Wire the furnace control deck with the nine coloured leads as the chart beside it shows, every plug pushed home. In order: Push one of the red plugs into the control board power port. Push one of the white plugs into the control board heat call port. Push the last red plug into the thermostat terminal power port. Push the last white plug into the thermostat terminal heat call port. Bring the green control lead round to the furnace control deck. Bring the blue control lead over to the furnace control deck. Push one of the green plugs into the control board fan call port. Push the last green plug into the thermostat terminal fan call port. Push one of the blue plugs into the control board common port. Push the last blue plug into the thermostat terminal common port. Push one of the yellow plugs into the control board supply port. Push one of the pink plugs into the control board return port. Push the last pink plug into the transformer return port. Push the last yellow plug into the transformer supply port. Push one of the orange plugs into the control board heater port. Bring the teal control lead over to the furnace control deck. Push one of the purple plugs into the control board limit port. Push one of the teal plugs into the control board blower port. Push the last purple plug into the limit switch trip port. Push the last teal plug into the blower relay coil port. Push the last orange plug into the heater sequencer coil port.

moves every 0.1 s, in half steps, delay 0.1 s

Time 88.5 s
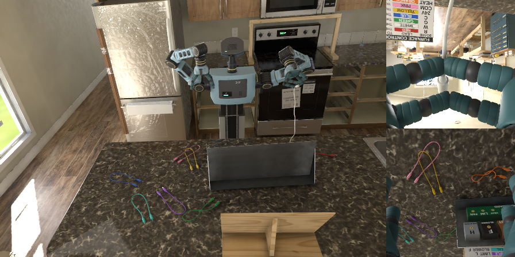C532 R500668642500600500600500493111t519434631i519566631m481566631r481434631e456642697 L625659591509557418599500511000t519500608i519489608m481495606r481504606e668666682

hold
hold
hold
hold
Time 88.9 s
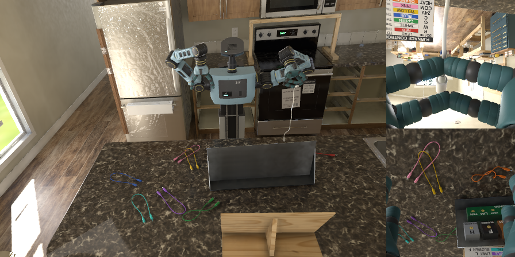C532 R500668642500600500600500493111t519434631i519566631m481566631r481434631e456642697 L625658591509557418599501511000t519500608i519489608m481495606r481504606e668666682

hold
hold
hold
hold
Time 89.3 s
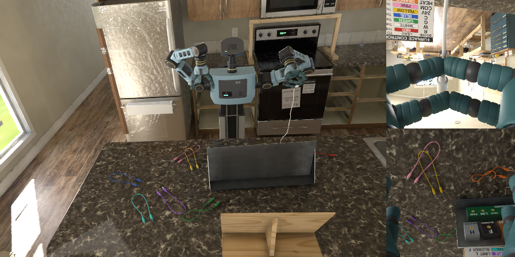C532 R500668642500600500600500493111t519434631i519566631m481566631r481434631e456642697 L625658591509557418599501511000t519500608i519489608m481495606r481504606e668666682

hold
hold
hold
hold
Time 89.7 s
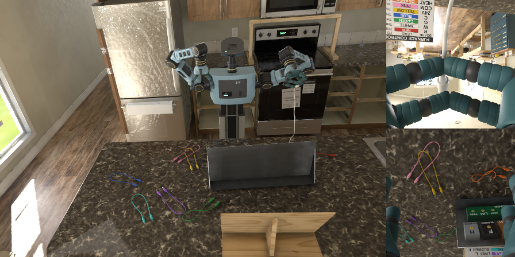C532 R500668642500600500600500493111t519434631i519566631m481566631r481434631e456642697 L625658591509557418599501511000t519500608i519489608m481495606r481504606e668666682

hold
hold
hold
hold
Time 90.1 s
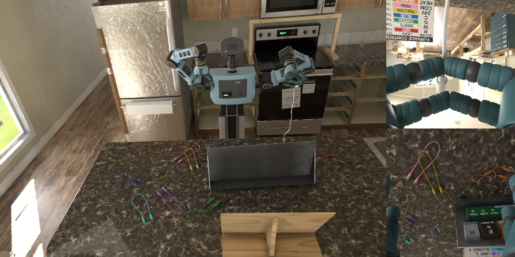C532 R500668642500600500600500493111t519434631i519566631m481566631r481434631e456642697 L625658591509557418599501511000t519500608i519489608m481495606r481504606e668666682

hold
hold
hold
hold
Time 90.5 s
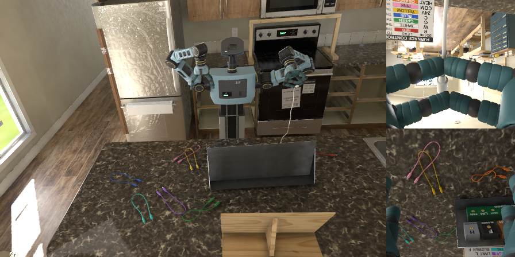C532 R500668642500600500600500493111t519434631i519566631m481566631r481434631e456642697 L625658591509557418599501511000t519500608i519489608m481495606r481504606e668666682

hold
hold
hold
hold
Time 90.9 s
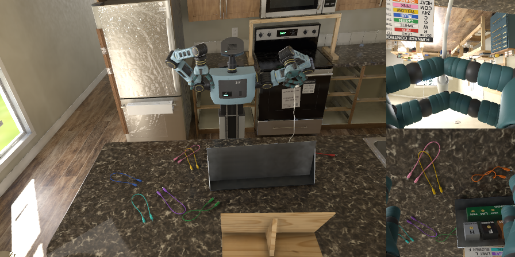C532 R500668642500600500600500493111t519434631i519566631m481566631r481434631e456642697 L625658591509557418599500511000t519500608i519489608m481495606r481504606e668666682

hold
hold
hold
hold
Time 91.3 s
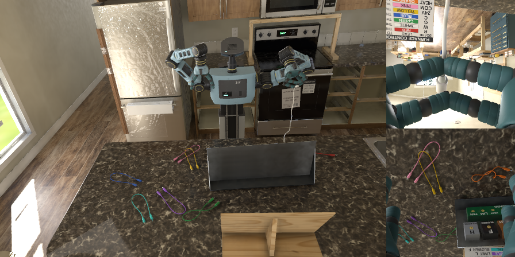C532 R500668642500600500600500493111t519434631i519566631m481566631r481434631e456642697 L625658591509557418599501511000t519500608i519489608m481495606r481504606e668666682

hold
hold
hold
hold
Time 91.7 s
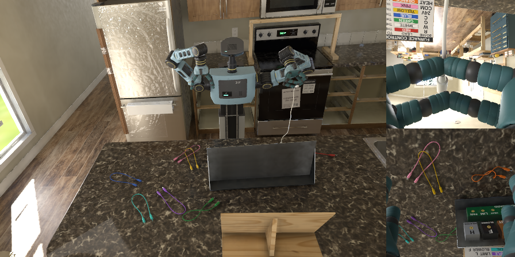C532 R500668642500600500600500493111t519434631i519566631m481566631r481434631e456642697 L625658591509557418599501511000t519500608i519489608m481495606r481504606e668666682

hold
hold
hold
hold
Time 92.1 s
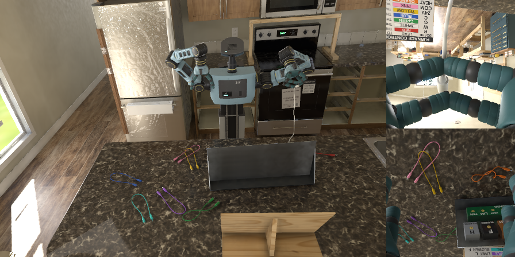C532 R500668642500600500600500493111t519434631i519566631m481566631r481434631e456642697 L625658591509557418599501511000t519500608i519489608m481495606r481504606e668666682

hold
hold
hold
hold
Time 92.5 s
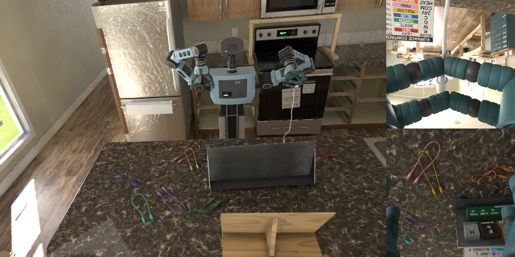C532 R500668642500600500600500493111t519434631i519566631m481566631r481434631e456642697 L625658591509557418599501511000t519500608i519489608m481495606r481504606e668666682

hold
hold
hold
hold
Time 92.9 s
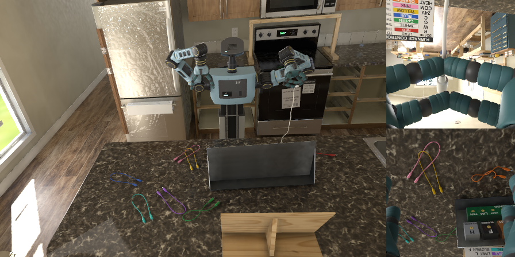C532 R500668642500600500600500493111t519434631i519566631m481566631r481434631e456642697 L625658591509557418599501511000t519500608i519489608m481495606r481504606e668666682

hold
hold
hold
hold
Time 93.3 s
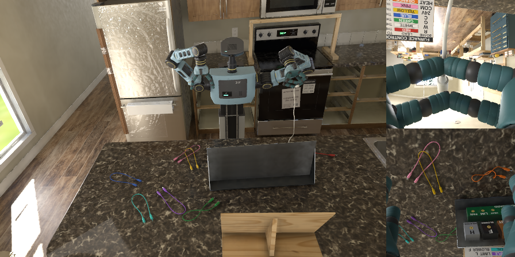C532 R500668642500600500600500493111t519434631i519566631m481566631r481434631e456642697 L625659591509557418599500511000t519500608i519489608m481495606r481504606e668666682

hold
hold
hold
hold
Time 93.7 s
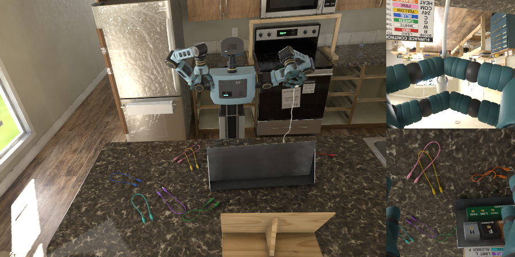C532 R500668642500600500600500493111t519434631i519566631m481566631r481434631e456642697 L625658591509557418599501511000t519500608i519489608m481495606r481504606e668666682

hold
hold
hold
hold
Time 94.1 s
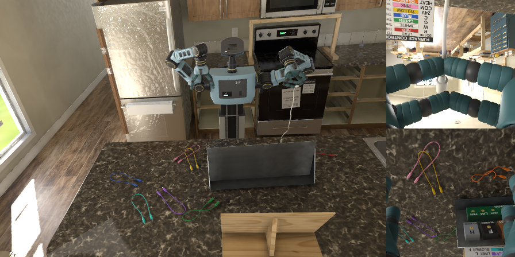C532 R500668642500600500600500493111t519434631i519566631m481566631r481434631e456642697 L625658591509557418599501511000t519500608i519489608m481495606r481504606e668666682

hold
hold
hold
hold
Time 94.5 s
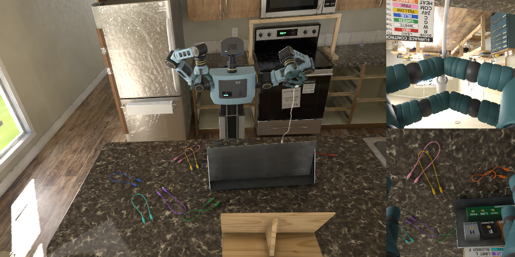C532 R500668642500600500600500493111t519434631i519566631m481566631r481434631e456642697 L625659591509557418599501511000t519500608i519489608m481495606r481504606e668666682

hold
hold
hold
hold
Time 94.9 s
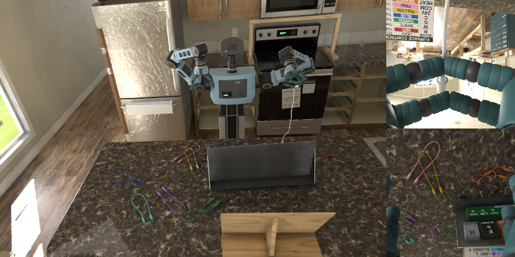C532 R500668642500600500600500493111t519434631i519566631m481566631r481434631e456642697 L625658591509557418599500511000t519500608i519489608m481495606r481504606e668666682

hold
hold
hold
hold
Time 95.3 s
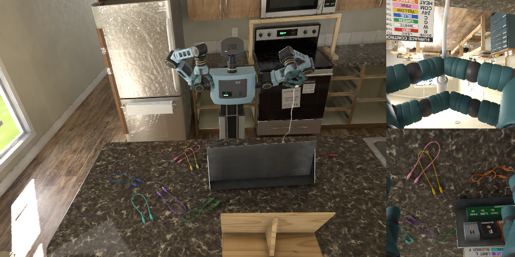C532 R500668642500600500600500493111t519434631i519566631m481566631r481434631e456642697 L625658591509557418599500511000t519500608i519489608m481495606r481504606e668666682

hold
hold
hold
hold
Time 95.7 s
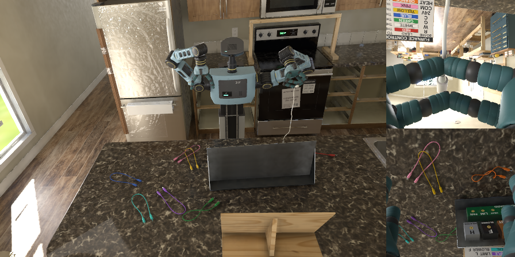C532 R500668642500600500600500493111t519434631i519566631m481566631r481434631e456642697 L625658591509557418599501511000t519500608i519489608m481495606r481504606e668666682

hold
hold
hold
hold
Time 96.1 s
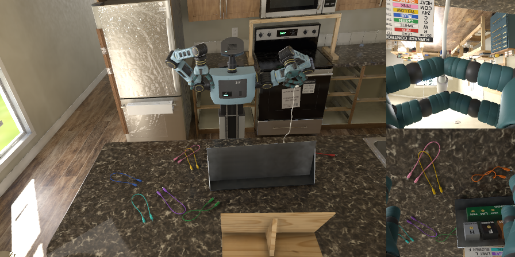C532 R500668642500600500600500493111t519434631i519566631m481566631r481434631e456642697 L625658591509557418599501511000t519500608i519489608m481495606r481504606e668666682

hold
hold
hold
L513504511506506501500
L530510519512514501500
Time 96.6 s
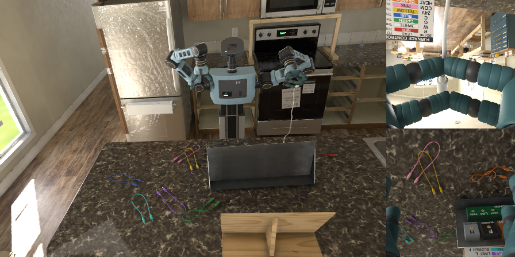C532 R500668642500600500600500493111t519434631i519566631m481566631r481434631e456642697 L625658591509557418599501511000t519500608i519489608m481495606r481504606e668666682

L559520533522526500500
L586530544532538499500
L611538554542550496500
L626544563548558494500
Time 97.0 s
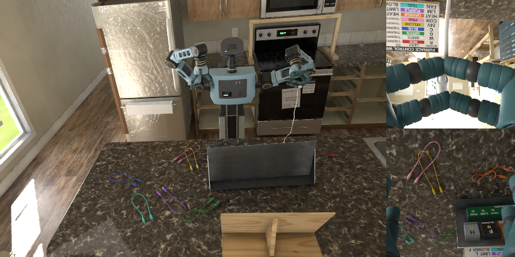C532 R500668642500600500600500493111t519434631i519566631m481566631r481434631e456642697 L633661595500565424600500499000t519500608i519489608m481495606r481504606e672671685

L635548566551562489500
L635550566553562485500
L618556559551556483500
L591564550547546482500
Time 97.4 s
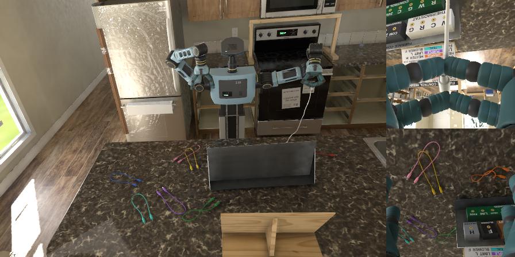C532 R500668642500600500600500493111t519434631i519566631m481566631r481434631e456642697 L654669605483583447595499468000t519500608i519489608m481495606r481504606e675677688

L547580530540526480500
L503596510534508481500e502512496
L461614494529492483500e504516496
L430624482525482486500
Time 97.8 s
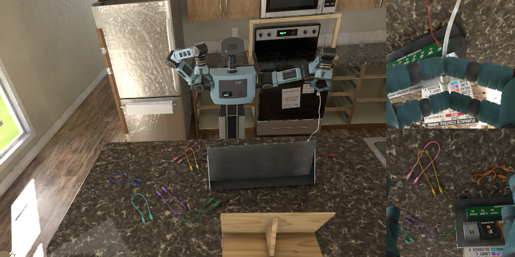C532 R500668642500600500600500493111t519434631i519566631m481566631r481434631e456642697 L664682611483594471587500450000t519500608i519489608m481495606r481504606e675678687

L413630476523474488500
L407632472521472490500
L403632471519472492500
L401630469518472494500
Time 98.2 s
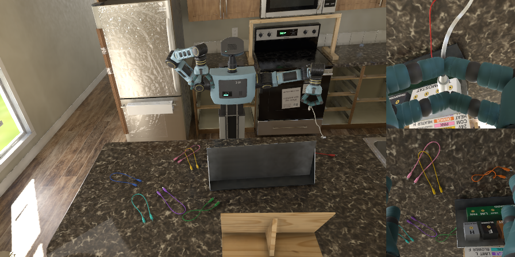C532 R500668642500600500600500493111t519434631i519566631m481566631r481434631e456642697 L653702607493598483592499461000t519500608i519489608m481495606r481504606e675680684

L397628467516472497500e469490443
L395626468512472499500e462490435
L394624466510472499500
L394624464508472499500
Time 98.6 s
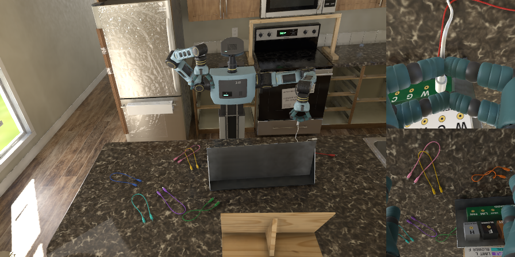C532 R500668642500600500600500493111t519434631i519566631m481566631r481434631e456642697 L637723602499600492597499475000t519500608i519489608m481495606r481504606e670679675

L394624464506472499500
L394622460506474501500
L405618451506476501500
L418610439504480502500
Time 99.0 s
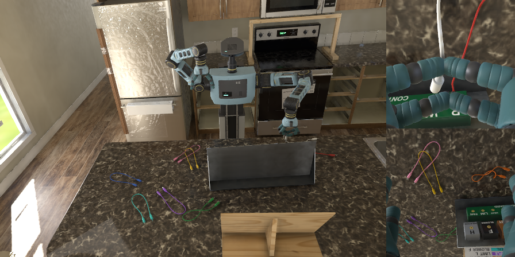C532 R500668642500600500600500493111t519434631i519566631m481566631r481434631e456642697 L621743596501600497600499490000t519500608i519489608m481495606r481504606e661679662

L439594429502484502500
L459576427
L478554438
L490536455
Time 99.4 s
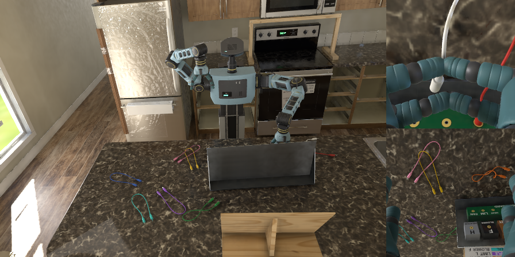C532 R500668641500600500600500493111t519434631i519566631m481566631r481434631e456642698 L610759585500600501600500500000t519500608i519489607m481495606r481504606e647686650

L496518474
hold
hold
hold
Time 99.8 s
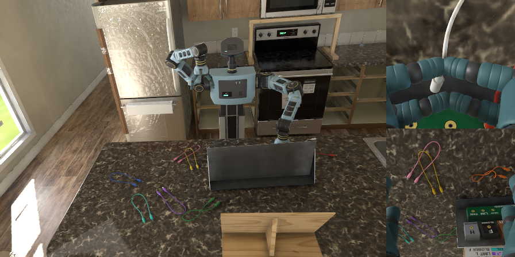C532 R500668642500600500600500493111t519434631i519566631m481566631r481434631e456642698 L609764579500600501600500500000t519500608i519489607m481495606r481504606e642689646

hold
hold
hold
L500498500
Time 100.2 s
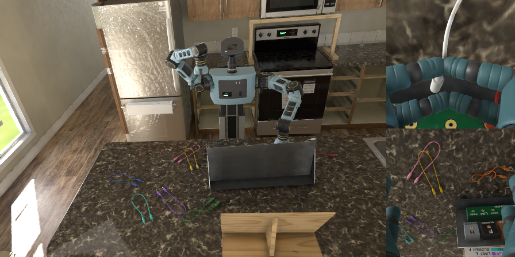C532 R500668642500600500600500493111t519434631i519566631m481566631r481434631e456642698 L609764579500600500600500500000t519500608i519489607m481495606r481504606e642689646

hold
hold
hold
L501488512
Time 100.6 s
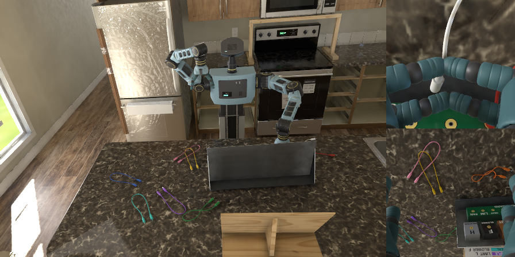C532 R500668642500600500600500493111t519434631i519566631m481566631r481434631e456642698 L609764579500600500600500500000t519500608i519489607m481495606r481504606e641689646

L500476524
L500466544e530466521
L498466560e539466527
L493488573504500500500
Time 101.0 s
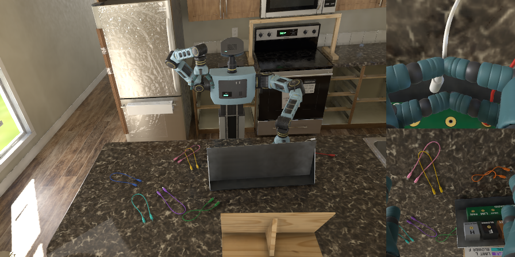C532 R500668641500600500600500493111t519434631i519566631m481566631r481434631e456642698 L609760582500600499600500500000t519500608i519489607m481495606r481504606e644687648

L489518575
L488552567506498499500
L489574555506498499500
L492578539
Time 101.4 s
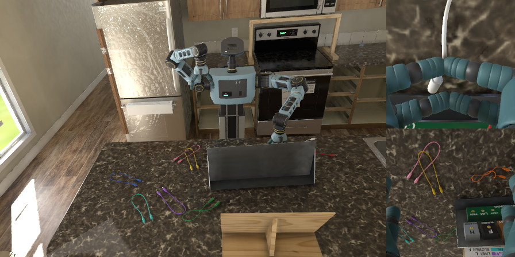C532 R500668642500600500600500493111t519434631i519566631m481566631r481434631e456642698 L608764593501600501600499501000t519500608i519489607m481495606r481504606e650684652

L494570525504500502500
L497558514
L499546508
L498534504
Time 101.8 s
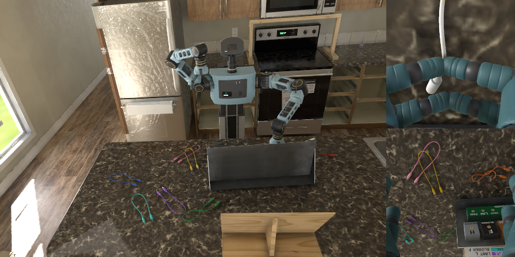C532 R500668641500600500600500493111t519434631i519566631m481566631r481434631e456642698 L607775597500600504600500501000t519500608i519489607m481495606r481504606e650689651

L500524502
hold
L500506502
hold
